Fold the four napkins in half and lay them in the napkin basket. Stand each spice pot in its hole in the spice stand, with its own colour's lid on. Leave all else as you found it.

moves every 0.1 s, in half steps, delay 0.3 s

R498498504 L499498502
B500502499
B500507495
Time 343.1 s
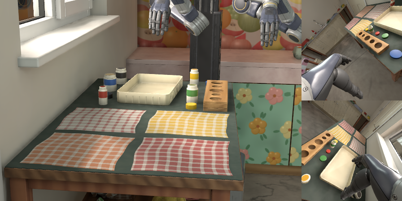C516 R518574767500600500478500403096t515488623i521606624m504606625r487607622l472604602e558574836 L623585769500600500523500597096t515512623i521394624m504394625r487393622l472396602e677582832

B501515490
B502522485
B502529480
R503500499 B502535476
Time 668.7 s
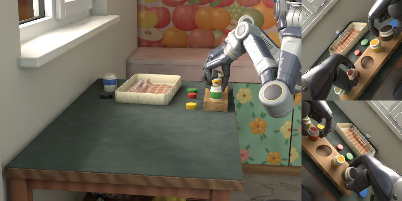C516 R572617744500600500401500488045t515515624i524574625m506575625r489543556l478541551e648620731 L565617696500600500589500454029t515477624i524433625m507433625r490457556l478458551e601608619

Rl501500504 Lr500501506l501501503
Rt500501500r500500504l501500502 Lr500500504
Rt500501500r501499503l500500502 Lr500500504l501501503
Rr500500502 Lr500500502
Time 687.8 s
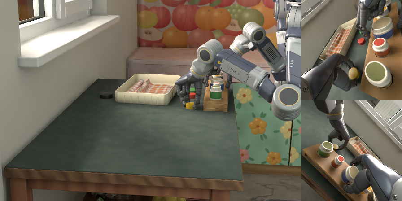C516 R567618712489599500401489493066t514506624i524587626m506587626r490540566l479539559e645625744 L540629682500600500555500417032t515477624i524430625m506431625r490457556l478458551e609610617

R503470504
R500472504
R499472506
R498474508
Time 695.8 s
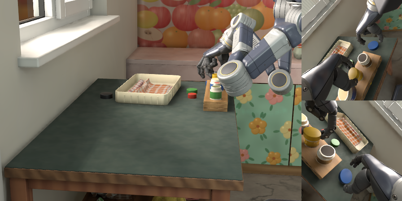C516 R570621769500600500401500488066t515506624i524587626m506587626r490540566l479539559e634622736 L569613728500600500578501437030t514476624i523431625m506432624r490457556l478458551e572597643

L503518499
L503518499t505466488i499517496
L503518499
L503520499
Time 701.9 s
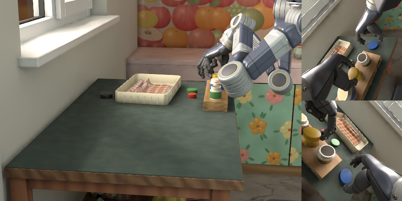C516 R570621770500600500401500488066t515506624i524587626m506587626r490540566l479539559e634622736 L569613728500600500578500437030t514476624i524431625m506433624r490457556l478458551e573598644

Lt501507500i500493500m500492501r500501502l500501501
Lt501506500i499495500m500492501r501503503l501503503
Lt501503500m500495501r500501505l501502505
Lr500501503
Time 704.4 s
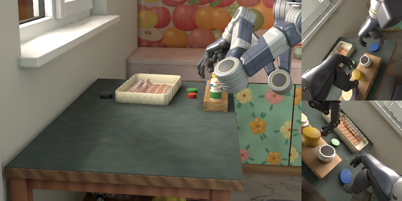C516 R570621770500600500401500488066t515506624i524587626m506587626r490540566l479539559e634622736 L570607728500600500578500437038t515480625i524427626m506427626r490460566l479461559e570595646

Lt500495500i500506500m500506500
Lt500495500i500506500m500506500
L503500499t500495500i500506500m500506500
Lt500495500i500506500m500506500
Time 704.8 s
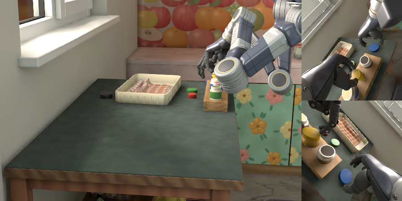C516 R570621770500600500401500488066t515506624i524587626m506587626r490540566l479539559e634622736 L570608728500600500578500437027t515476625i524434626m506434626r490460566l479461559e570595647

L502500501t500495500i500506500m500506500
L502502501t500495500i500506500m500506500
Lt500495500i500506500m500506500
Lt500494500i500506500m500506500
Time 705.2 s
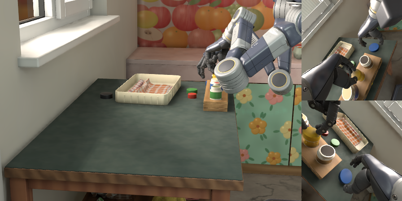C516 R570621770500600500401500488066t515506624i524587626m506587626r490540566l479539559e634622736 L570608728500600500578500437014t515470625i524441626m506441626r490460566l479461559e570595646

Lt500494500
Lt500494499
Lt500494499
Li499502499m500502499
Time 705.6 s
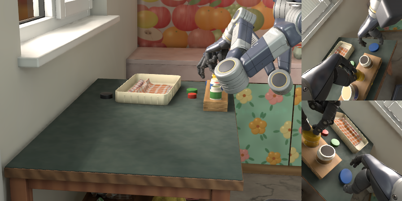C516 R570621770500600500401500488066t515506624i524587626m506587626r490540566l479539559e634622736 L570608728500600500578500437001t515464625i524448626m506448626r490460566l479461559e570596646

Lt501488495i498507497m499506496r500500498l500500498
Lt501487495r500500497
Lt500495498i499502499m500502498l501500497
Lt500498500m500501500r500500497
L503504499r500500497l500500498
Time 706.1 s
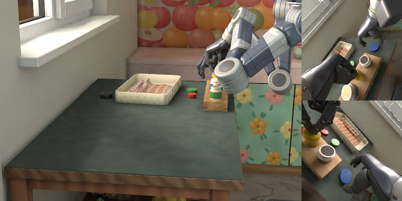C516 R570621770500600500401500488066t515506624i524587626m506587626r490540566l479539559e634622736 L570608728500600500578500437000t515458624i524451625m506451625r490460565l479461558e570596646

L503506499i500502499l500500498
L503506499500502500500r500499498l500499498
L502500501500500500500t501488495i498506498m499506497l500499499
Lt503478490i497511495m499510494r500499499
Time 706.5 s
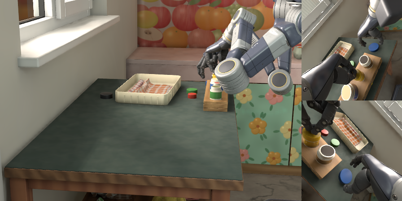C516 R570621770500600500401500488066t515506624i524587626m506587626r490540566l479539559e634622736 L570608728500600500578500437000t515459624i523450625m506450625r490460562l479460556e571596646

Lt503474487i496513494m499512492r500499498l500499498
Lr500499497
L503498499
Lt503478489r500499498l500499498
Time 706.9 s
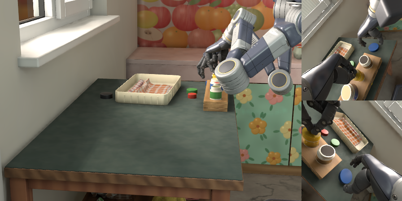C516 R570622770500600500401500488066t515506624i524587626m506587626r490540566l479539559e634622736 L570608728500600500578500437000t515456623i524451625m506451625r490459560l478459554e571596646

L503502499t503480491i497512495m500509495r500499498
L503508499500502500500t502489495i499507497m500505498r500499497l500499498
L503512499t500498498i500503499m500501500l500499498
L503518499t500502500i501500500m500499501r499499499l500500499
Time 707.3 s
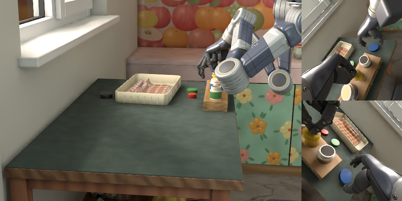C516 R570621770500600500401500488066t515506624i524587626m506587626r490540566l479539559e634622736 L570608728500600500578500437000t515455623i523450625m505452624r490458557l478458552e571596646

L504524500t500498499i500501500m500501500r499500502l501501502
L504528500t502486494i499505498m499505497r500501503l501502503
L503530499497500496500t503476489i497510495m499510494r500500502
L503532499l501500500
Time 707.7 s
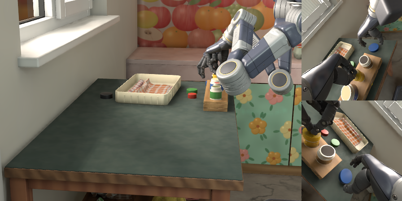C516 R570621769500600500401500488066t515506624i524587626m506587626r490540566l479539559e634622736 L570609728499600501577502437000t515458623i523452625m505452624r490457555l478457550e572597645

L504534497r500499499l500499499
Lt503477489
Lr500499498
hold
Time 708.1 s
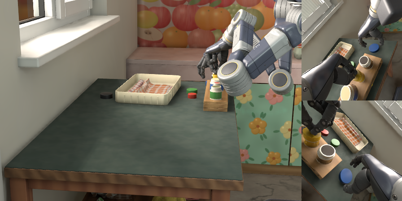C516 R570621769500600500401500488066t515506624i524587626m506587626r490540566l479539559e634622736 L569609728499600502578502437000t516456622i525454624m508453623r490458558l479459552e572597645

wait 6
L505524498
L505514498
L504506500
L506500501
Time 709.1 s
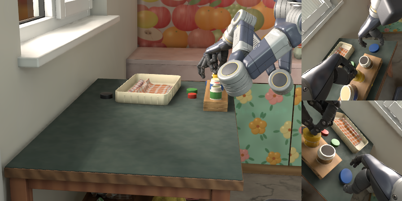C516 R570621769500600500401500488066t515506624i524587626m506587626r490540566l479539559e634622736 L569609728499600502578502437000t516456622i525454624m507453623r490457556l478458551e572598645

L504496500i495509496
L503492499
Lt502479490
Li495512494
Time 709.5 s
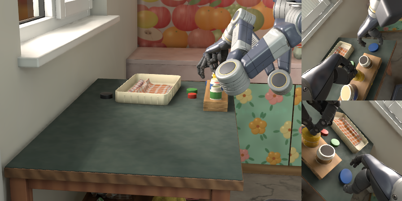C516 R570622770500600500401500488066t515506624i524587626m506587626r490540566l479539559e634622736 L570609728500600500577500437000t517454622i526452624m507452624r490457556l478458551e571597646

hold
Lt501482491i495511495m498509495r500500499l500500499
Lt501491496i497505498m497504498r499499498l500499498
Lt500500499i499501500m497500500
Lt500503499i501500500m498497501r500500499
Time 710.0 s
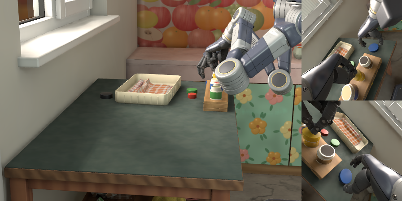C516 R570621770500600500401500488066t515506624i524587626m506587626r490540566l479539559e634622736 L570608728500600500577500437000t517454622i525451625m508452624r490457556l478458551e571596647

L502498501499500502500t500514501i503488502m500485503r500501501l500501501
Lt500526502i501475502m500475503r500502506l501502506
L503498499t500528502i501475501m500474501r500503510l501503509
L503498499i500481499m500481499
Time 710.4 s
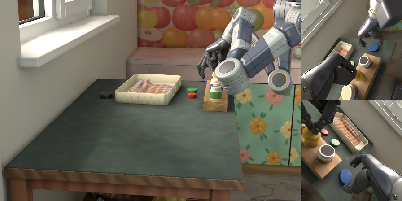C516 R570621770500600500401500488066t515506624i524587626m506587626r490540566l479539559e634622736 L570608728500600500577500437000t516456622i525449626m505451625r490456554l478457549e571596647

Li498492498m501491499
L502500501t500503500r500500502l501501502
L502502501r500500502
Lm500500499
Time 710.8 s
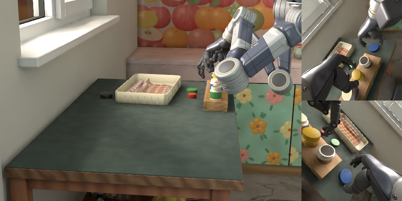C516 R570621770500600500401500488066t515506624i524587626m506587626r490540566l479539559e634622736 L570607728500600500577500437046t516484624i526423627m505423626r490460564l478460558e571596647

L503502499t499499500
L503502499
L502504501
L500504500m501500500
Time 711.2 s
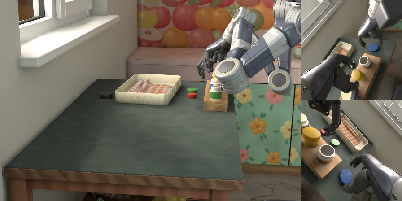C516 R570621770500600500401500488066t515506624i524587626m506587626r490540566l479539559e634622736 L570608728500600500577500437050t516486624i524421626m506421626r490460566l479461559e571596647

L501506498
L503510499
L502512501
L502512501
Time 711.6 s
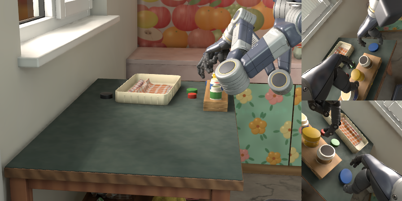C516 R570621770500600500401500488066t515506624i524587626m506587626r490540566l479539559e634622736 L570609728500600500577500437049t515485624i524421626m506421625r490460566l479461559e571597646

L503510499
L503508499
L502506501
L502504501
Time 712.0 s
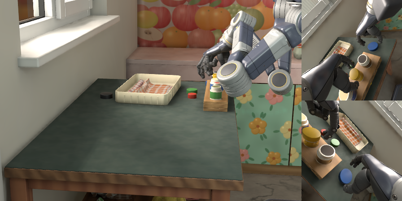C516 R570621770500600500401500488066t515506624i524587626m506587626r490540566l479539559e634622736 L570611728500600500577500437049t515485624i524421626m507421625r490460566l479461559e572598646

hold
hold
hold
Lt500495501i500506500m500505500
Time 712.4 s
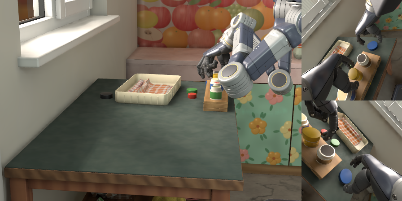C516 R570621770500600500401500488066t515506624i524587626m506587626r490540566l479539559e634622736 L570613728500600500577500437049t515485624i524421626m507421625r490460566l479461559e573599645

hold
Lt500495500i500506500m500505500
Lt500495500i500506500m500505500
Lt500495500i500506500m500505500
Lt500496500i500506500m500505500
Lt500501500i499501500m500505500
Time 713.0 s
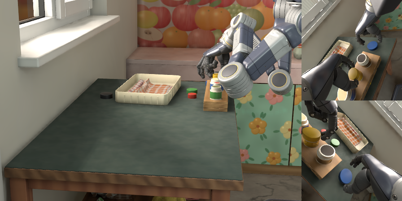C516 R570621770500600500401500488066t515506624i524587626m506587626r490540566l479539559e634622736 L570613728500600500577500437038t515480625i524427626m507426625r490460566l479461559e573599645

Lt500497499i499503499m500501500
Lt501490498i499506498m499502499r500500499l500500499
Lt502483496i499509498m499504498r500500497l500500497
Lt501485497i499508498l501500497
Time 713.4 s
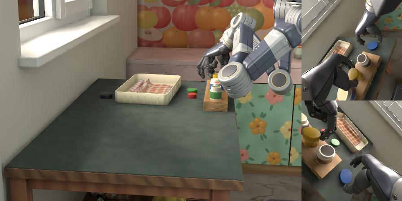C516 R570621770500600500401500488066t515506624i524587626m506587626r490540566l479539559e634622736 L570613728500600500577500437034t515480625i524430626m507431626r490460566l479461559e573599645

Lr500500497
Lr500500497l501499497
hold
hold
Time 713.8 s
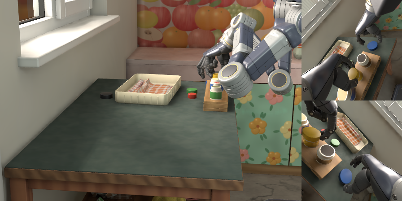C516 R570621770500600500401500488066t515506624i524587626m506587626r490540566l479539559e634622736 L570613728500600500577500437032t515478624i524431626m506431625r490460563l479461557e573599645

L501498498r500499497l500500498
L501494498
L502492501
L502494501r500499498l500499498
hold
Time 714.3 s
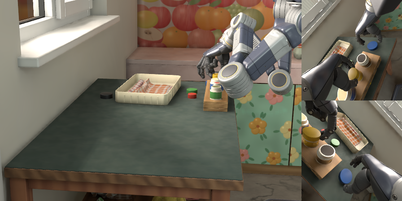C516 R570621770500600500401500488066t515506624i524587626m506587626r490540566l479539559e634622736 L570613728500600500577500437032t514478624i524431626m506431625r490460560l479460554e573599645

hold
Lr499499499l500499499
L502502501
L502504501
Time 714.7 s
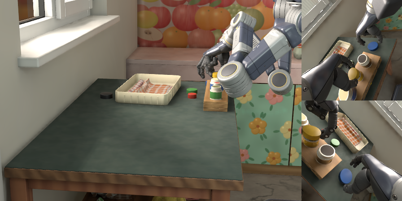C516 R570621770500600500401500488066t515506624i524587626m506587626r490540566l479539559e634622736 L570611728500600500577500437032t514478624i524431626m506431625r490458557l479459551e573598645

L503504499
L503504499
hold
L502502501
L500502500
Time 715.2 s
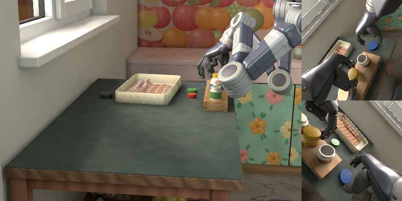C516 R570621770500600500401500488066t515506624i524587626m506587626r490540566l479539559e634622736 L570612728500600500577500437032t514478624i524431626m506431625r490458556l478459551e573599645

L501502498
Lt502485497i499509498m500505498r500499499
L502502501t502483497i499510498m500506498
Lt502482496i499511498m500507498
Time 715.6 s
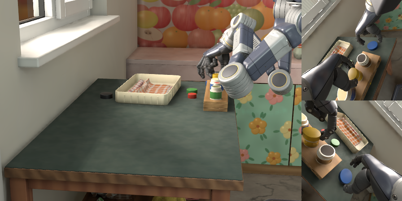C516 R570621770500600500401500488066t515506624i524587626m506587626r490540566l479539559e634622736 L570613728500600500577500437031t514478624i524431625m506431625r490458556l478459551e574599645

hold
L502500501
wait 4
L502500501
hold
hold
Li498510497m500506498
Lt501492499i499505499m500503499
Lt500501500i500499500m500499500
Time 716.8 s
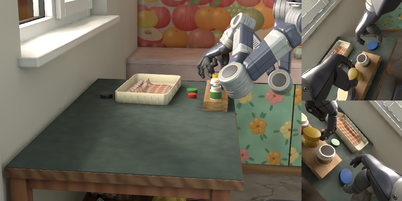C516 R570621770500600500401500488066t515506624i524587626m506587626r490540566l479539559e634622736 L570613728500600500577500437031t514478624i524431626m506432625r490457556l478459551e574599645

Lt500502500i500498500m500498500
Lt500502500i500497500m500497500
Lt500503500i500496500m500496500
Lt501507500i500492500m500493500r500502502l500501502
Lt501505500r500501504l500501503
Lt501502500r500502507l501502506
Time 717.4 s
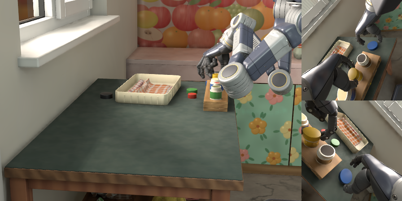C516 R570621770500600500401500488066t515506624i524587626m506587626r490540566l479539559e634622736 L570613728500600500577500437036t514480624i524429626m506429625r490457556l478459551e574599645

Li500499500l500500504
Lr500500504l500500502
Lr500500502l500500502
Lr500500502
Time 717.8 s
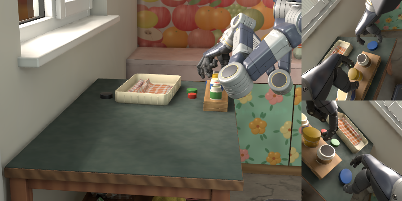C516 R570621770500600500401500488066t515506624i524587626m506587626r490540566l479539559e634622736 L570613728500600500577500437048t515485624i524421626m506423625r490459561l478460555e574599645

Lr500500502
Lr500500502l501500502
hold
Lr500501501
Lm500499501l500501501
L503492499t500504500i500497500m500495501
L503480499m500496500
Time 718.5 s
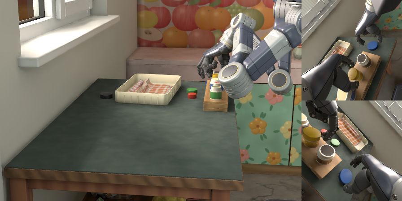C516 R570621770500600500401500488066t515506624i524587626m506587626r490540566l479539559e634622736 L570613728500600500577500437047t515484624i524422626m506423625r490459566l479460559e574599645

L501474498
L500474500
L495474502
L487474504
